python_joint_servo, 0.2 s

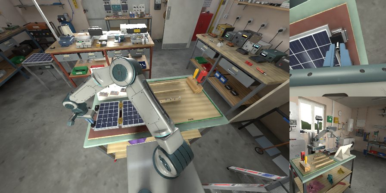R joints -26 46 43 95 -36 55 -82, 362 449 121, -2 -1 -100, 26 97 -1, 9. Torso joints 608. Base. Camera 0 137 736, 64 -11 -76, -17 -99 0
arm.servo_j([-0.460, 0.801, 0.758, 1.660, -0.631, 0.960, -1.430])
arm.gripper.move(0.009)
torso.move(0.608)
base.move(0.000, 0.000, 0.000)

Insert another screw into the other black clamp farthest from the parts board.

arm.servo_j([-0.470, 0.820, 0.743, 1.668, -0.647, 0.933, -1.418])
arm.gripper.move(0.000)
